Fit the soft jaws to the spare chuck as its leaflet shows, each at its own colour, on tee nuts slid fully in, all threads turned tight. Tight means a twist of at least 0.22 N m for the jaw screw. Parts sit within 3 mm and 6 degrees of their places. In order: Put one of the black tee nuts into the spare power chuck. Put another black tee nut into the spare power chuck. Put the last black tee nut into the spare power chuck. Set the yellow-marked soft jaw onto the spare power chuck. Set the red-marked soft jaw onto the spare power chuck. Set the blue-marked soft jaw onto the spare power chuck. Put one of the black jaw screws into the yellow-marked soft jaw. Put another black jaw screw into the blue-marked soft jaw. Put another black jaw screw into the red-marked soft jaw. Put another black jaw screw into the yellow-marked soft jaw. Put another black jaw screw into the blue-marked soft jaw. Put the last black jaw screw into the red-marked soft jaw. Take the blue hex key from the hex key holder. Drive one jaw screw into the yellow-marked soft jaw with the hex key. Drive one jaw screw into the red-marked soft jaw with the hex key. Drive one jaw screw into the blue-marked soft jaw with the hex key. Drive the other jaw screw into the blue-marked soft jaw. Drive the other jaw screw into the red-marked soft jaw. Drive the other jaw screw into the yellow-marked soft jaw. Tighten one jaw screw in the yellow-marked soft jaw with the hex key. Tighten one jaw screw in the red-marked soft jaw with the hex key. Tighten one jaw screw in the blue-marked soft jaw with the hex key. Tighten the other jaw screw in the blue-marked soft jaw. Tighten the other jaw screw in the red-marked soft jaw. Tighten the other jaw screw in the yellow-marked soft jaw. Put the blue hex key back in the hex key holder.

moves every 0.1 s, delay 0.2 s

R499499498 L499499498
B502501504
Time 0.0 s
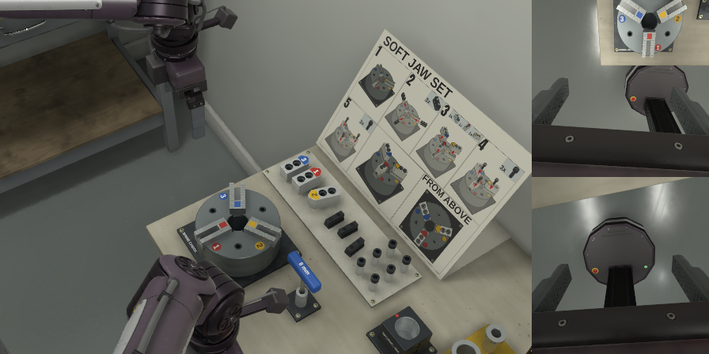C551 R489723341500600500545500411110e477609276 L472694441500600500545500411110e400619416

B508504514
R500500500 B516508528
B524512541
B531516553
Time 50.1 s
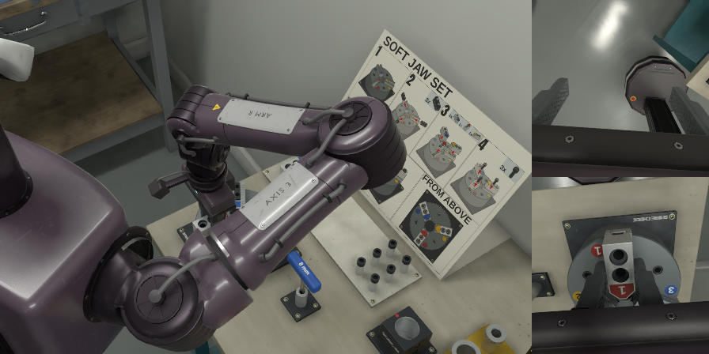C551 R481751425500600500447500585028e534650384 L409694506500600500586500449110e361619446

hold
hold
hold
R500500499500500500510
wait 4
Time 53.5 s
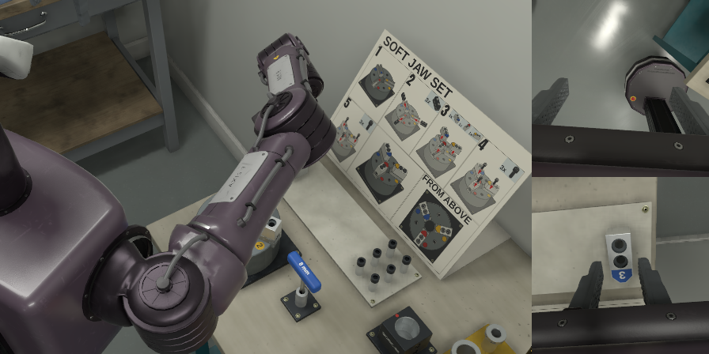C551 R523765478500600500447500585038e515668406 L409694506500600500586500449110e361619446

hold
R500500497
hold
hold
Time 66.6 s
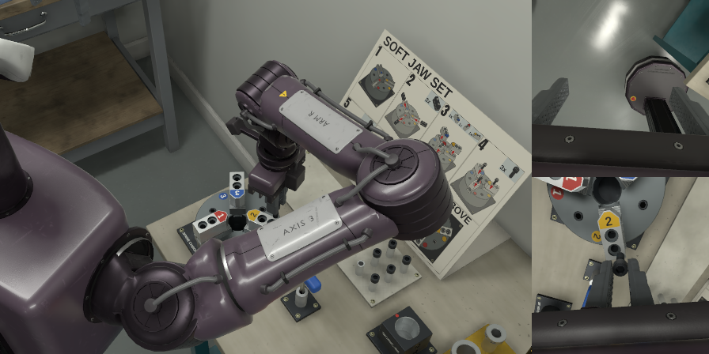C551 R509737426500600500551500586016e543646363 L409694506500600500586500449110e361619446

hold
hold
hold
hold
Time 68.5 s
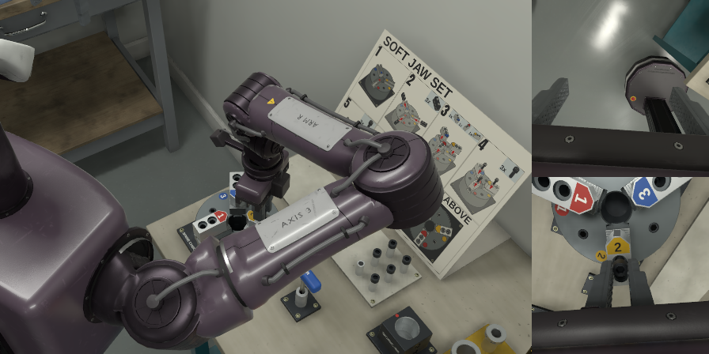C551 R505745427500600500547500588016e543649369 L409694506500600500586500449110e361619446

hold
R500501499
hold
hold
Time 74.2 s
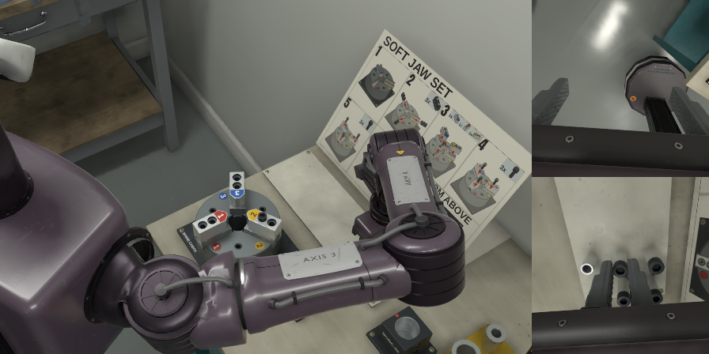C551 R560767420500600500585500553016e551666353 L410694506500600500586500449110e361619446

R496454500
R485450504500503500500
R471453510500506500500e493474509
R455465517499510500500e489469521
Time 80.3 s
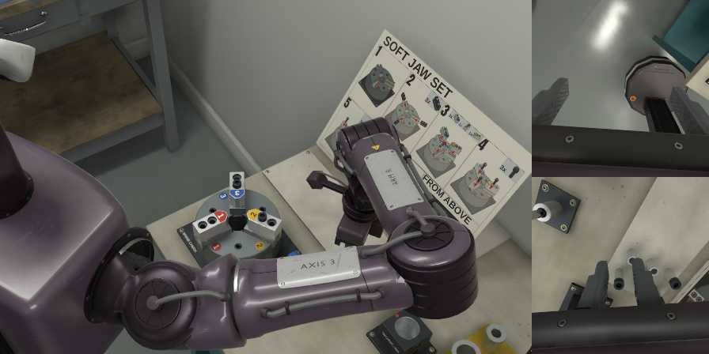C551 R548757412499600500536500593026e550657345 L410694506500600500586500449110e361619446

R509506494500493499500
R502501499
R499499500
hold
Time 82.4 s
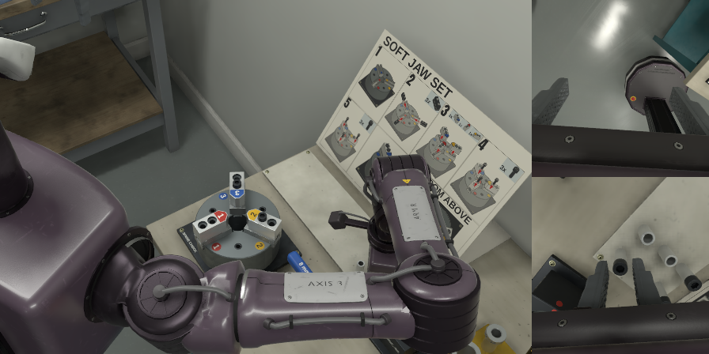C551 R557767406500600500517500599026e552667339 L410693506500600500586500449110e361619447

R499499499500500500474
hold
hold
hold
hold
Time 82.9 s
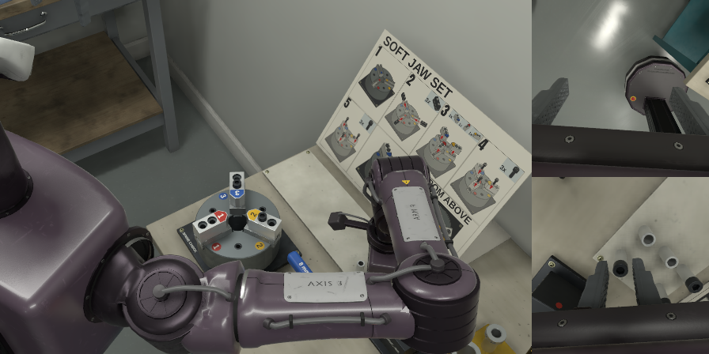C551 R557768406500600500517500599024e552667339 L410694506500600500586500449110e361619447

hold
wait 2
R499488500
R499476500
R499463499
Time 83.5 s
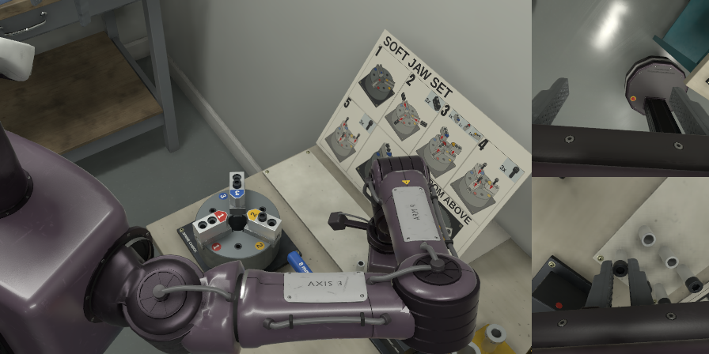C551 R557767406500600500517500599016e552667339 L410694506500600500586500449110e361619447

R496454500
R486450503500497500500
R474452506500493500500e496477504
R458461510499488500500e493466515
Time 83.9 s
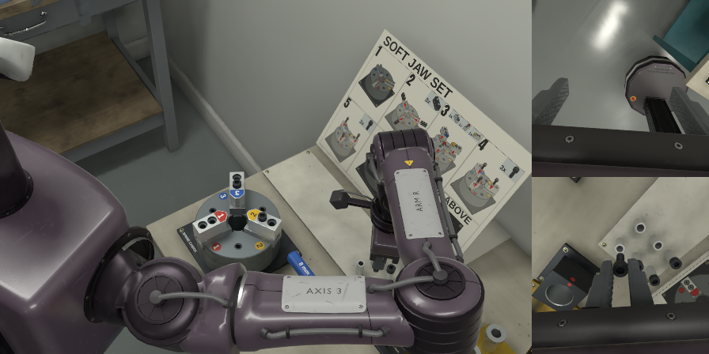C551 R556750407500600501516499599016e552664335 L410694506500600500586500449110e361619447

R446471512499485500500e493470521
R440484514500484500500e494479526
R439495515500483501500e491477532
R439500514500483501500e488478537
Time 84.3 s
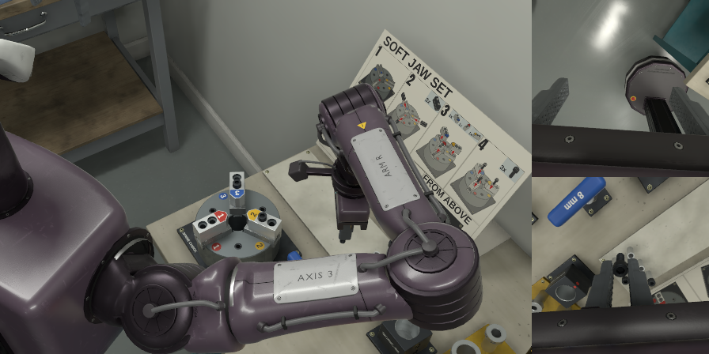C551 R536734412501600500497500600016e549652339 L409694506500600500586500449110e361619446

R439500514500484500500e488484540
R438501514500483501500e485488544
R439502514500483501500e482490546
R442504514500484501500e479493546
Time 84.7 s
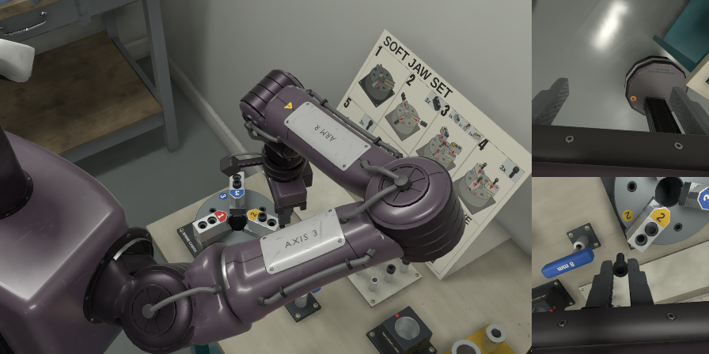C551 R510734419501600500472500596016e545643354 L410694506500600500586500449110e361619446

R447506512500486501500e478496543
R460506509501489501500
R476504505501493501500
R490502501
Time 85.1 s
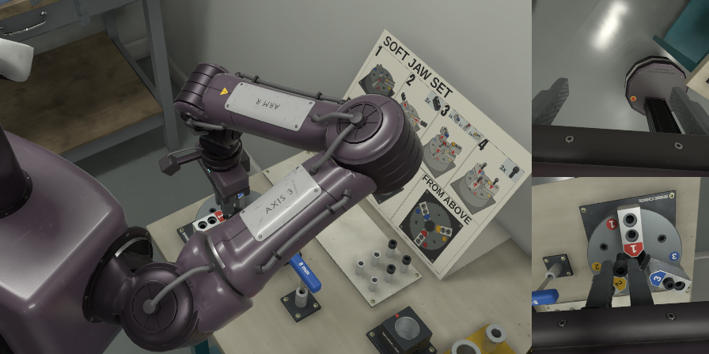C551 R486736425501600500451501587016e535639374 L409694506500600500586500449110e361619446

R498500499
hold
hold
hold
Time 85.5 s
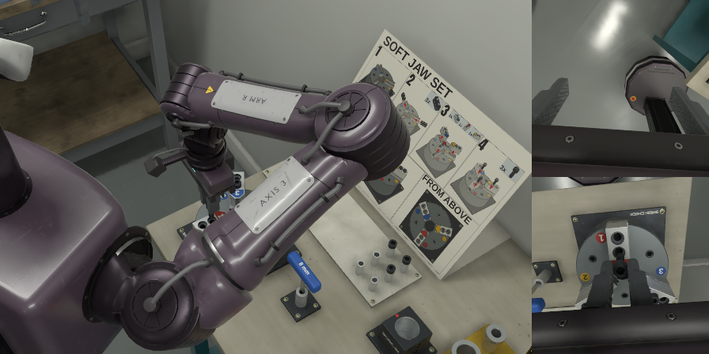C551 R481737426500600500447500585016e533640379 L409694506500600500586500449110e361619446

hold
hold
R501500498
hold
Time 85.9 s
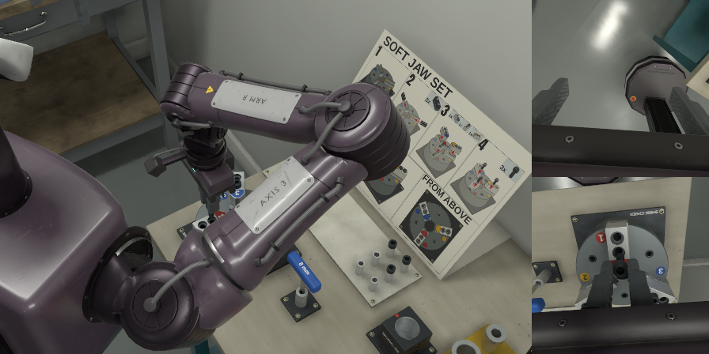C551 R481737426500600500447500585016e533640379 L409694506500600500586500449110e361619446

hold
hold
R500504499
R501510498
R501512498
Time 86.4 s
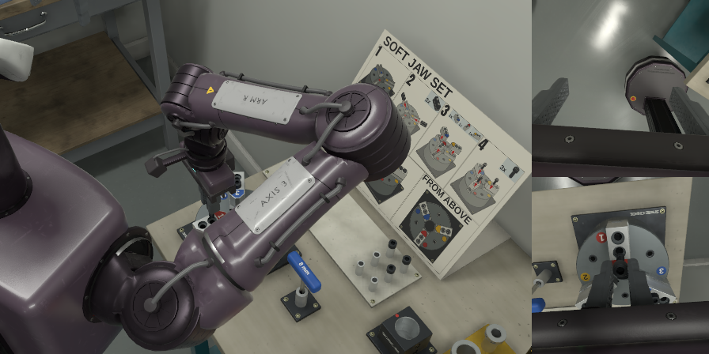C551 R481737426500600500447500585016e533640379 L409694506500600500586500449110e361619446

R500512498
R500512499
R500512498
R500510498
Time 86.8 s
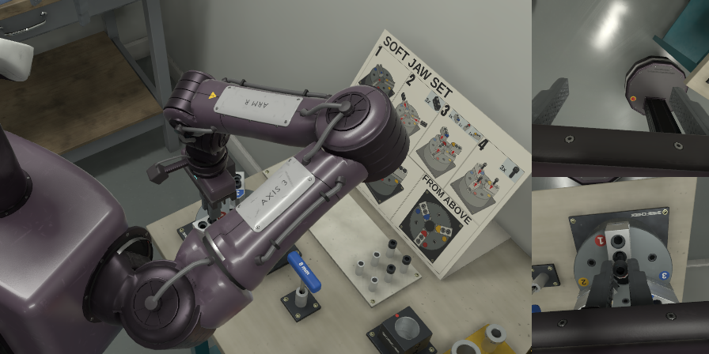C551 R482742426500600500447500585016e533642381 L409694506500600500586500449110e361619446

R500507498
R500504499
R500502499
hold
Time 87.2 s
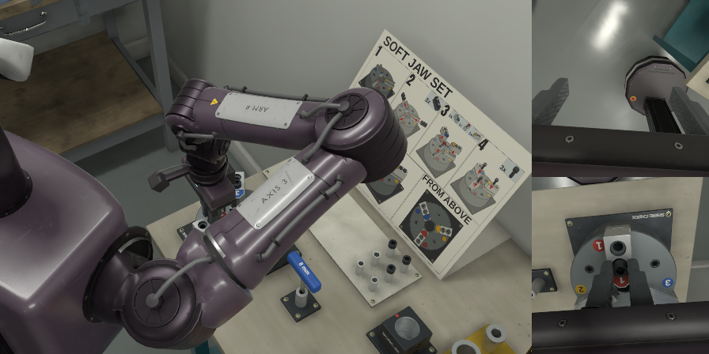C551 R481747426500600500447500585016e533645383 L409694506500600500586500449110e361619446

R500501499500499500500
hold
hold
R500500499
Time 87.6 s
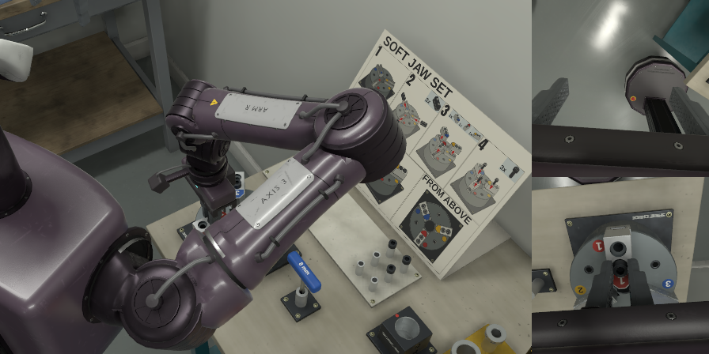C551 R481747426500600500447500585016e533645383 L409694506500600500586500449110e361619446

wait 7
R500500499500500500511
hold
hold
hold
hold
hold
R500499498
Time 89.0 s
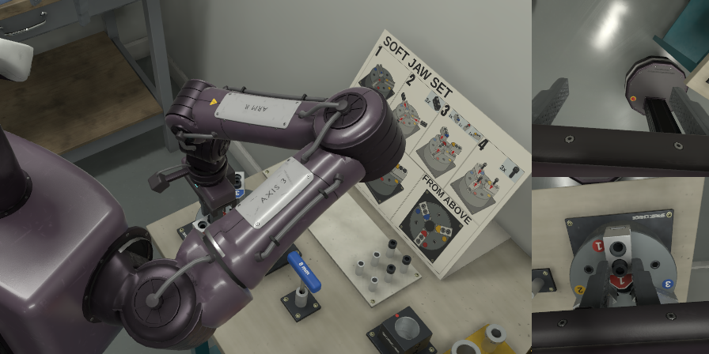C551 R481748426500600500447500585027e533645383 L409694506500600500586500449110e361619446

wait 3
R500498499
R500491499
R501485498
R501488498
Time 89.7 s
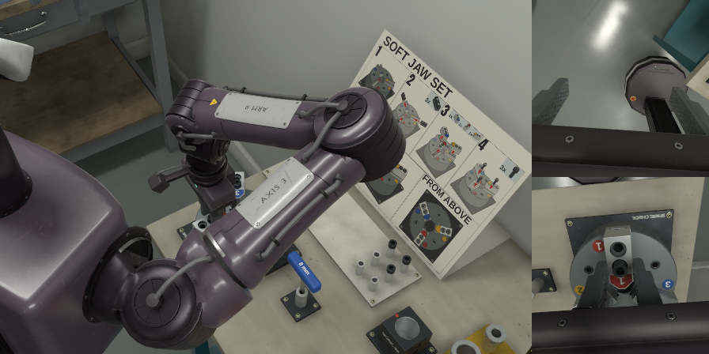C551 R481747426500600500447500585027e533645383 L409694506500600500586500449110e361619446

R503494498500501500500
R514498497500502500500
R529499494500504500500
R546500491501507500500
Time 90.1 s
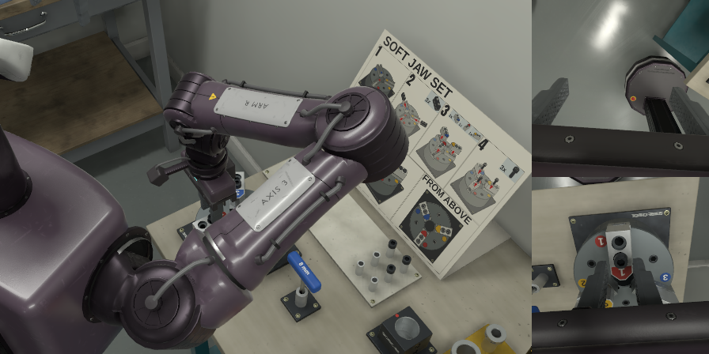C551 R482743426500600500447500585027e533643381 L409694506500600500586500449110e361619446

R559500488501508500500e522504459
R565500487500509500500e519505457
R566500487500510500500e515508460
R566501488500510500500
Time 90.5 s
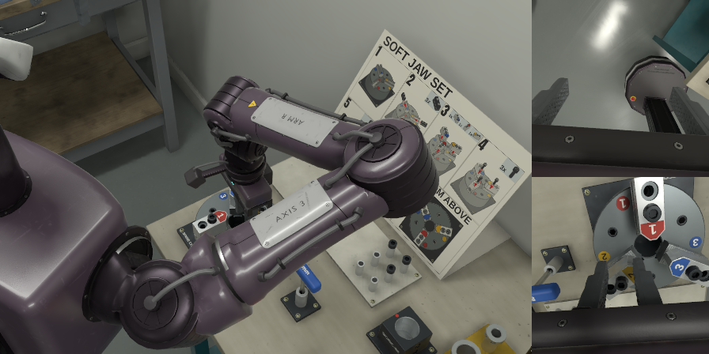C551 R501743423500600500455500589027e542645367 L409694506500600500586500449110e361619446

R566504488500509499500
R565516488500509499500
R565527489500510499500
R563533489500509499500e507525495
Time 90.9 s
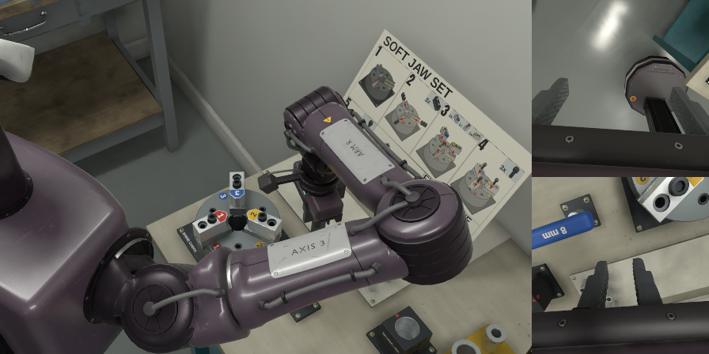C551 R531744417499600501469499595027e548649349 L409694506500600500586500449110e361619446

R557534490500508499500e507528498
R542528492500506499500e504520504
R525518495500504499500e502512505
R511508498e501508505
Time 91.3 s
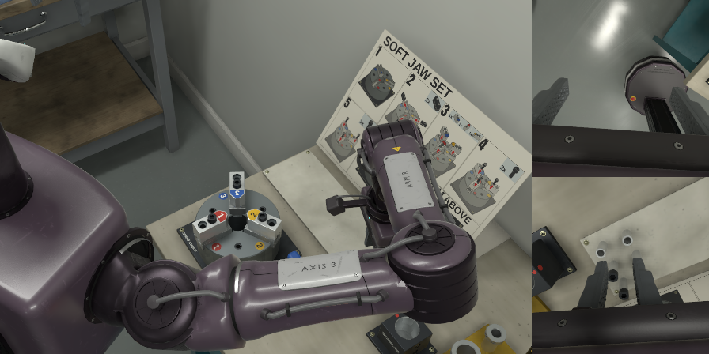C551 R558757413499600500482500598027e551660344 L410694506500600500586500449110e361619446

hold
hold
hold
hold
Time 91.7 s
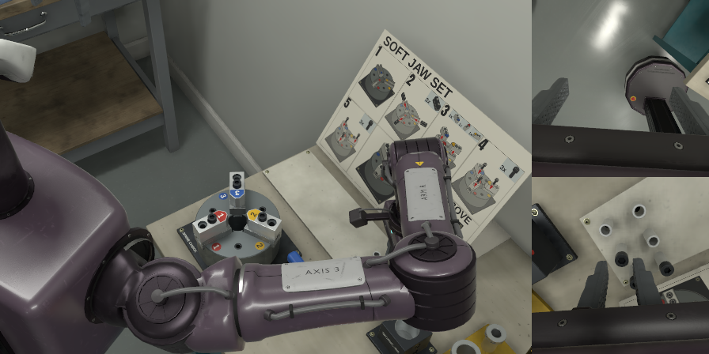C551 R566763411500600500486500599027e552663344 L410694506500600500586500449110e361620446

hold
R498499500
hold
hold
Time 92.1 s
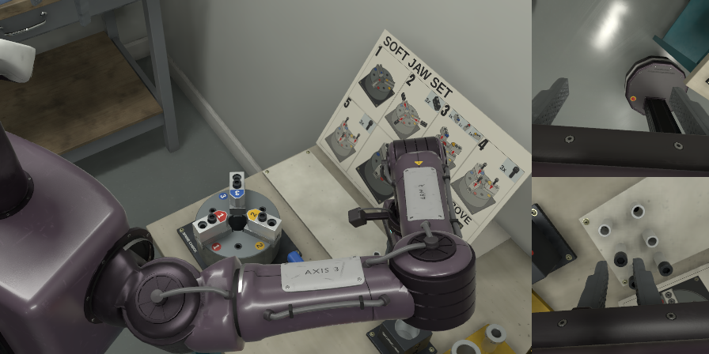C551 R565763411500600500486500599027e552663344 L410694506500600500586500449110e361619446

hold
R499504500
R499509500e501508505
R499510499e501509505
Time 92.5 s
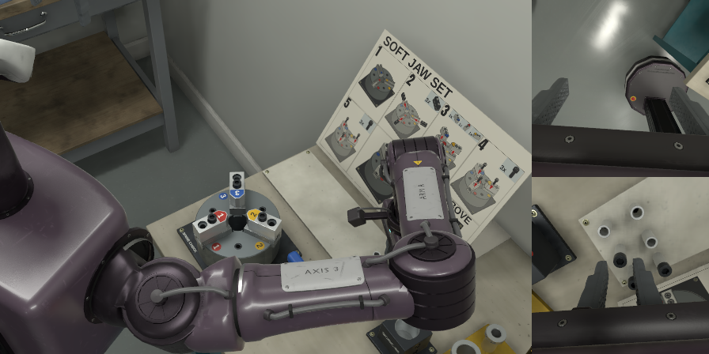C551 R565763412500600500486500599027e552663344 L410694506500600500586500449110e361619446

R499509498e501509503
R499505499e500504505
R499502499e500502504
R499500500
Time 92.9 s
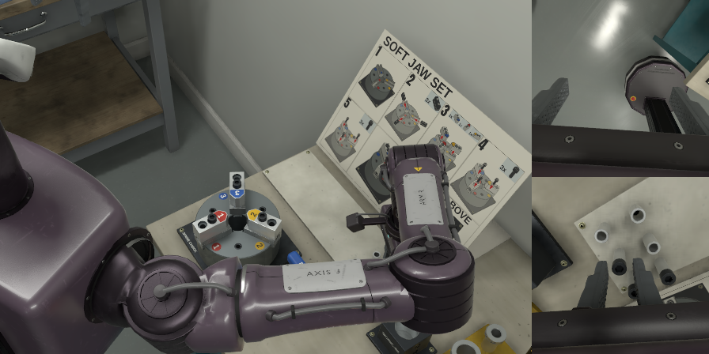C551 R565767411500600500486500599027e552667345 L410694506500600500586500449110e361619446

hold
hold
R499499499500500500474
hold
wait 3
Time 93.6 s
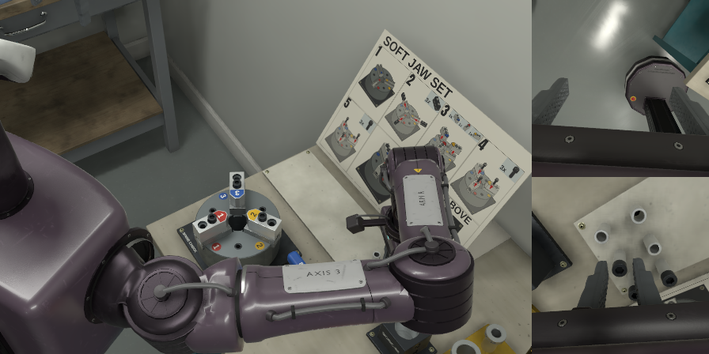C551 R565768412500600500486500599027e552667345 L410694506500600500586500449110e361620446

hold
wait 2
R499489499
R499476499
R498463500
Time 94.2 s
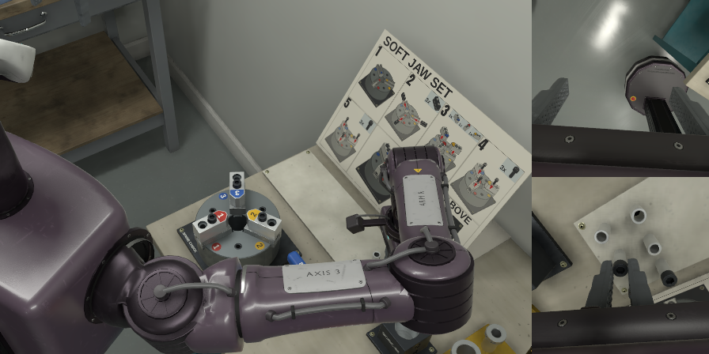C551 R565768412500600500486500599016e552667345 L410694506500600500586500449110e361620446

R496454500500502500500
R484450503500505500500e497482500
R469452506500509500500e495475504
R452460510499515500500e493471510
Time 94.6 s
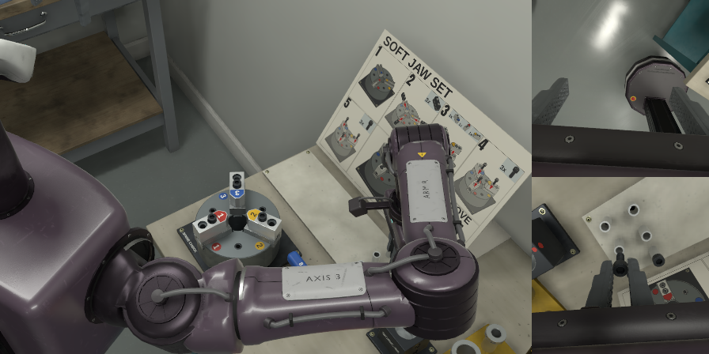C551 R565753412500600501487499599016e552663341 L410694506500600500586500449110e361620446

R438471513499519501500e491470518
R431485514499521501500e492477523
R430496515500522501500e492485530
R433501514500521501500e489484535
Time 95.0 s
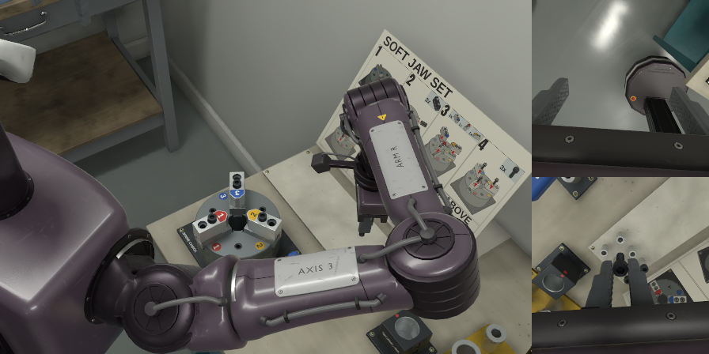C551 R545735416500600500508500600016e549651344 L410694506500600500586500449110e361619446

R438502513500519501500e487486537
R453501509500515501500
R471501505500509501500
R486501502501504501500
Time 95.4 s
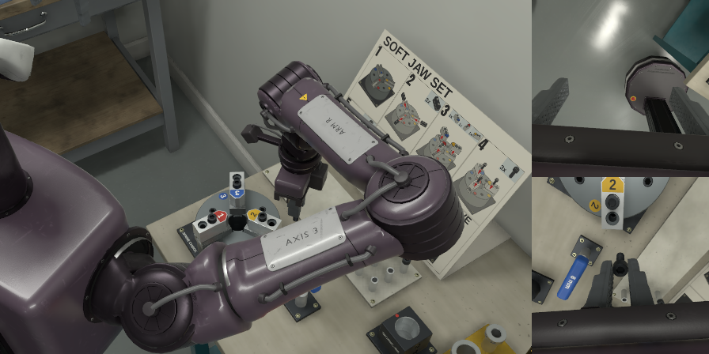C551 R516734423501600500539500592016e544644357 L409694506500600500586500449110e361619446

hold
hold
R501499499500500500500
R500501499
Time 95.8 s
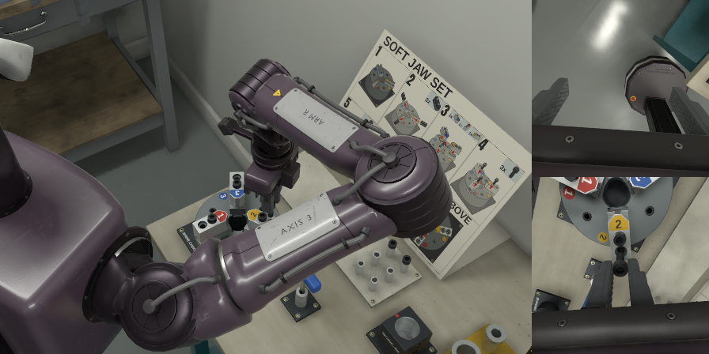C551 R508735424500600500547500588016e543644362 L409694506500600500586500449110e361619446

R499509499
R500517499
R500517499
R500514499
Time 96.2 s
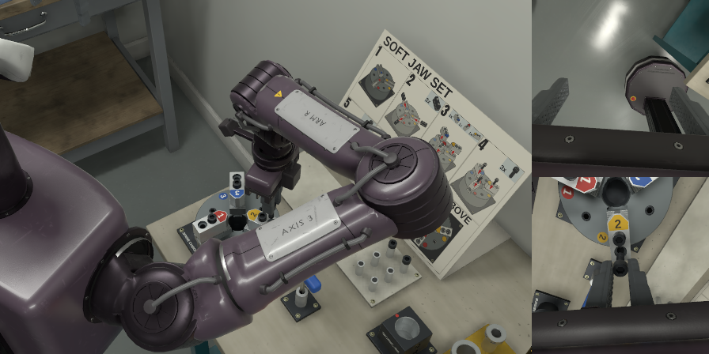C551 R508737424500600500547500588016e543645363 L409694506500600500586500449110e361619446

R500512498
R500511498
R500510499
R500507499
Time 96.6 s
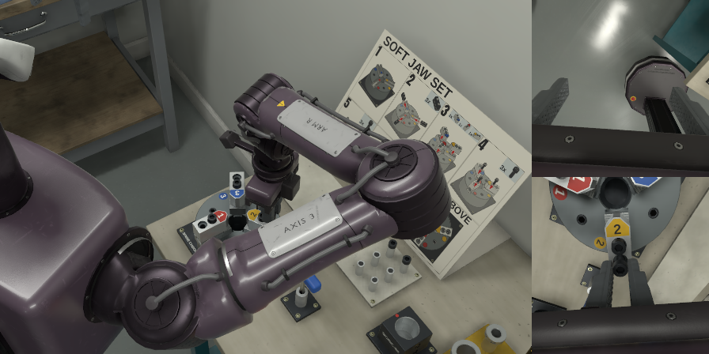C551 R509744424500600500547500588016e544648365 L409694506500600500586500449110e361619446

R500504499
R499502499
R499501499
hold
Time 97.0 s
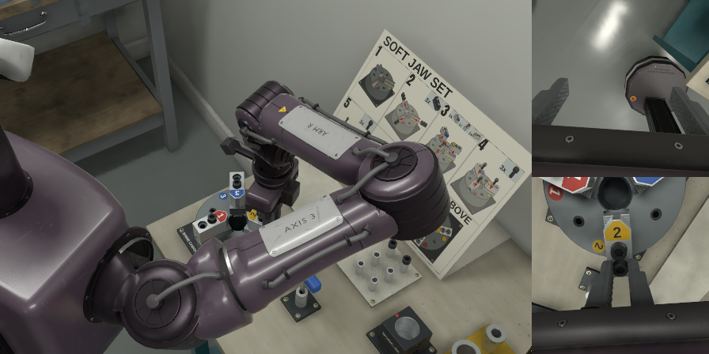C551 R509747424500600500547500588016e544650365 L409694506500600500586500449110e361619446

hold
R500499499
hold
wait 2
R499500499500500500511
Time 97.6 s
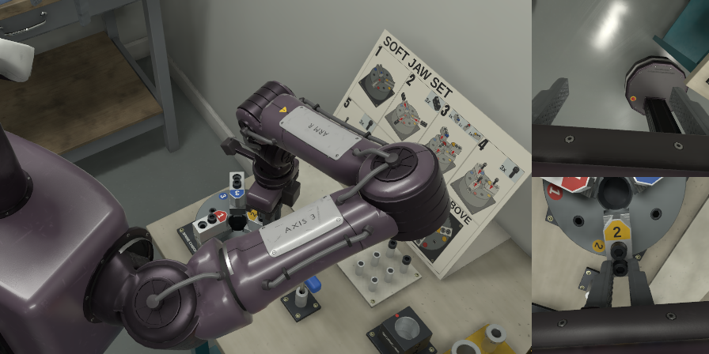C551 R509747424500600500547500588016e544650365 L409694506500600500586500449110e361619446

hold
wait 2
R500499499
hold
hold
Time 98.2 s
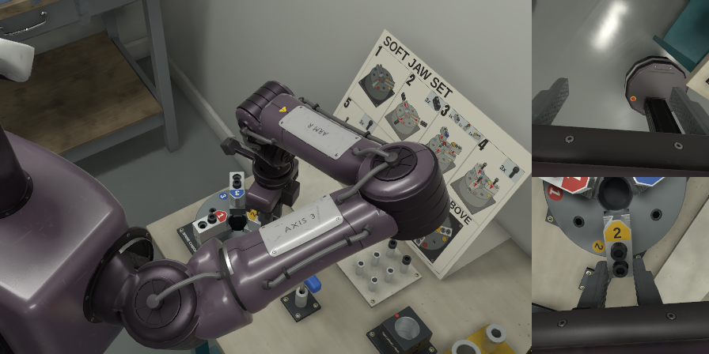C551 R509747424500600500547500588027e544650366 L409694506500600500586500449110e361619446

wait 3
R500500498
hold
hold
R500490498
R500481498
R501482499
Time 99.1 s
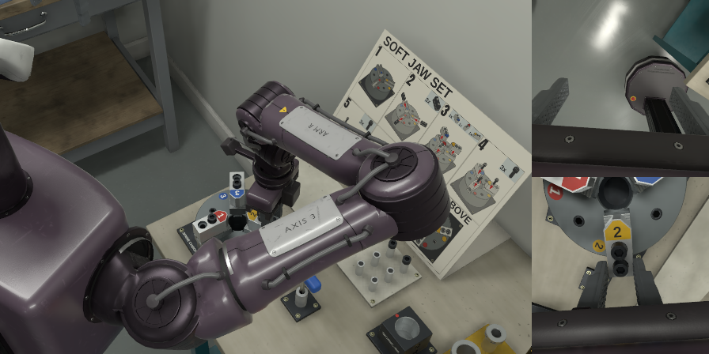C551 R509747424500600500547500588027e544650365 L409694506500600500586500449110e361619446

R506488499500502500500
R521496500500506500500
R538504500500510500500
R553514500500513500500e507510487
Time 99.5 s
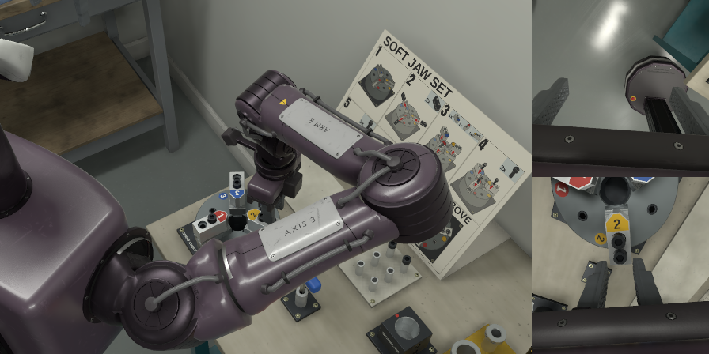C551 R510741424500600500548500588027e544647363 L409694506500600500586500449110e361619446

R564522500500516500500e507512489
R567527500501517500500e506515494
R567529500500517499500
R564529500500516499500e505523506
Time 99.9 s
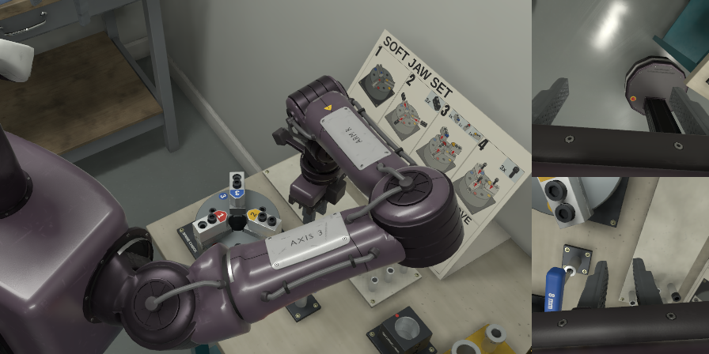C551 R532746425499600500564501577027e547652356 L409694506500600500586500449110e361619446

R557527500501515499500e504524508
R542520500501511499500e501517511
R526511500500507499500e500513509
R511504500
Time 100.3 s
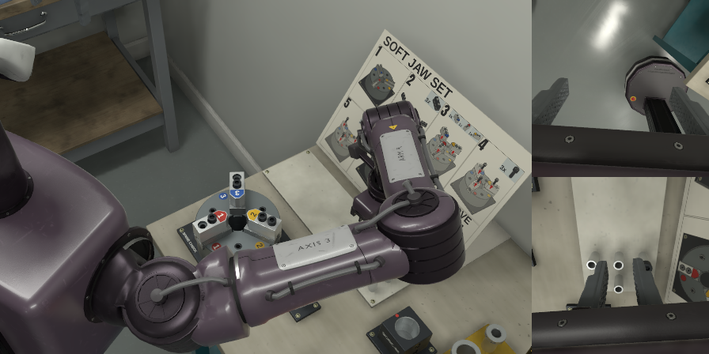C551 R561759425499600500581501559027e550660357 L410694506500600500586500449110e361619446

hold
R499499500
hold
R499500499
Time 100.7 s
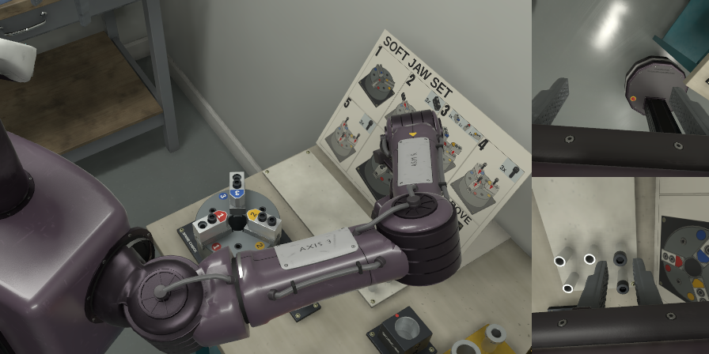C551 R568762425500600500584500553027e550664359 L410694506500600500586500448110e361619446

R499505499
R499509500
R499510500
R499508499
